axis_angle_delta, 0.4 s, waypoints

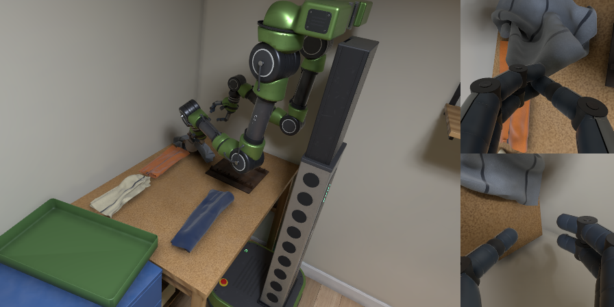R 523 -224 219, 68 0 -73, 73 0 68, 40, tips 0 -29 146, 12 28 146, -12 28 146. L 483 18 180, 44 -48 -76, -88 -5 -47, 0, tips 0 2 144, 12 0 145, -12 -2 146. Base. Camera -251 1121 939, 37 -77 -52, -86 -50 13

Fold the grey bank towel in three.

right position: 0.0 0.0 0.0; rotation: -0.08 -0.99 0.13 0.4; gripper: 4.1; thumb: 0.0 -0.1 0.0; index: 0.0 0.0 0.0; middle: 0.0 0.0 0.0
left position: 0.9 0.0 0.0; rotation: -0.09 0.95 -0.29 0.2; thumb: 0.0 -2.1 -1.3; index: 0.0 1.5 -0.9; middle: 0.0 1.8 -1.0
base: -0.6 0.0 0.0
